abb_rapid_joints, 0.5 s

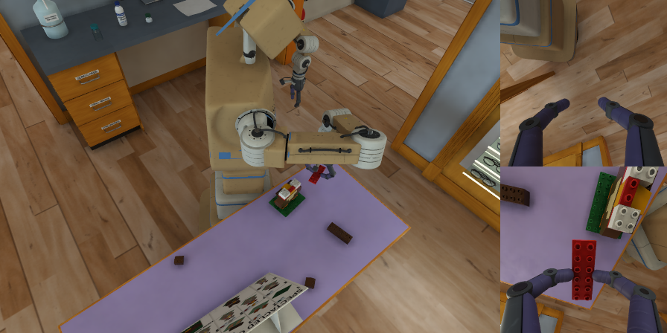R joints 96 12 -112 116 -68 -5 49, 297 -128 836, 0 0 -100, -80 60 0, 25, tips 0 -22 130, 0 20 131. L joints 85 59 -107 124 -73 -16 71, 281 345 806, 0 -1 -100, -13 99 -1, 43, tips 0 31 146, 0 -29 147. Torso joints 491. Base. Camera -42 -834 1861, 6 59 -80, 100 -7 2
T_ROB_R: MoveAbsJ [96.1,12.2,-112.4,116.3,-68.5,-5.4,49.1], vmax, fine, tool0;
T_ROB_R: g_MoveTo 25.0;
T_ROB_R: Set_thumb [0.0,-21.9,130.0];
T_ROB_R: Set_index [0.0,19.6,130.8];
T_ROB_L: MoveAbsJ [84.8,58.9,-107.0,124.2,-72.5,-15.6,70.7], vmax, fine, tool0;
T_ROB_L: g_MoveTo 43.3;
T_ROB_L: Set_thumb [0.0,30.5,146.0];
T_ROB_L: Set_index [0.0,-29.4,146.7];
Set_torso [490.6];
Set_base [0.0,0.0,0.0];

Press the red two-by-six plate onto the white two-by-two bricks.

T_ROB_R: MoveAbsJ [96.1,11.9,-112.4,115.9,-68.5,-5.3,48.9], vmax, fine, tool0;
T_ROB_R: g_MoveTo 10.2;
T_ROB_R: Set_thumb [0.0,-4.3,118.4];
T_ROB_R: Set_index [0.0,-5.9,114.6];
T_ROB_L: MoveAbsJ [84.7,59.0,-107.0,123.7,-72.4,-15.4,70.1], vmax, fine, tool0;
T_ROB_L: g_MoveTo 44.0;
T_ROB_L: Set_thumb [0.0,31.0,145.7];
T_ROB_L: Set_index [0.0,-29.8,146.7];
Set_base [-35.3,-20.6,-11.1];
